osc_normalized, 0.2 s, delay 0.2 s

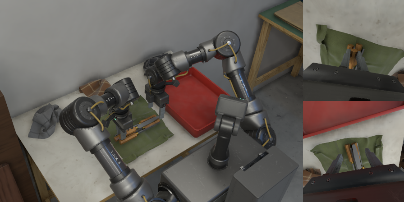R 470 -80 76, 0 0 -100, -100 5 0, 69. L 471 100 42, 0 0 -100, 100 -3 0, 20. Base. Camera -388 659 1212, 56 -46 -69, -61 -79 3

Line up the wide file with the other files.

[0.000, 0.000, 0.000, 0.000, 0.000, 0.000, -0.26, -0.005, 0.003, -0.010, 0.000, 0.000, 0.000, 0.39, 0.000, 0.000, 0.000]
